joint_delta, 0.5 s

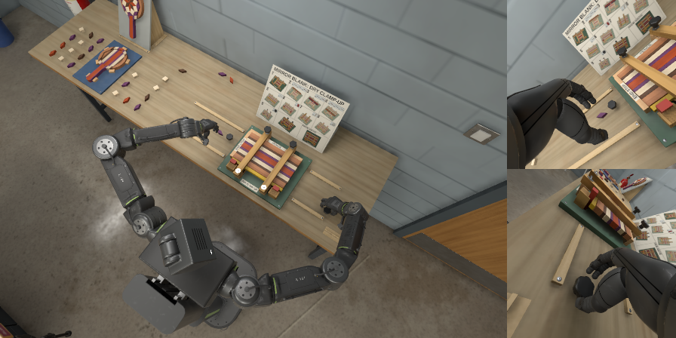R joints 81 50 -99 57 133 -64 -83, 580 -325 34, 0 0 -100, 24 97 0, 42, tips 13 12 105, 20 66 105, 5 66 105, -8 34 55, -18 33 50. L joints 129 66 -123 114 77 -61 51, 525 289 228, 0 0 -100, -100 1 0, 46, tips 12 -10 105, 20 -69 105, 5 -68 106, -8 -34 55, -18 -33 50. Torso joints 734. Base. Camera 91 -235 1355, 33 22 -92, 55 -83 0

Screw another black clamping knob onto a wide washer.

R485494504490500507490491t500506500i500496500m500496500r500499500l500500500 L500500500500500500500501t500500500i500500500m500500500l500500500 B500500500
